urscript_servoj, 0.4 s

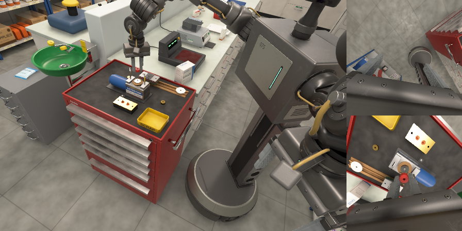R joints 117 20 -126 79 -69 30 -132, 613 -245 1056, 0 0 -100, 99 15 0, 23. L joints -13 141 19 99 -78 48 120, 420 478 1256, 0 0 -100, 0 -100 0, 110. Torso joints 754. Camera 665 564 1576, -22 -66 -72, -97 21 10
servoj([2.0420, 0.3488, -2.2024, 1.3744, -1.2051, 0.5171, -2.3091]) # right
rq_move(201) # right
servoj([-0.2291, 2.4578, 0.3333, 1.7327, -1.3680, 0.8378, 2.0866]) # left
rq_move(0) # left
set_torso([0.754])

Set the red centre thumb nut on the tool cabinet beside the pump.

servoj([2.0820, 0.4581, -2.0722, 1.6476, -1.2771, 0.4330, -1.4638]) # right
rq_move(254) # right
servoj([-0.2300, 2.4612, 0.3337, 1.7293, -1.3690, 0.8407, 2.0846]) # left
set_torso([0.753])
